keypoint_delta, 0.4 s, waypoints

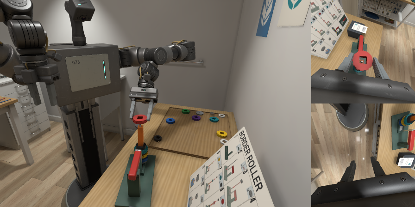R -363 224 527, 0 100 0, 100 0 -7, 45. L -57 314 596, -13 68 -72, -98 0 18, 57. Camera 1377, 0 40 92, 100 -1 0

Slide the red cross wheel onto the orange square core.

R500500500 L501553499509500498489500502
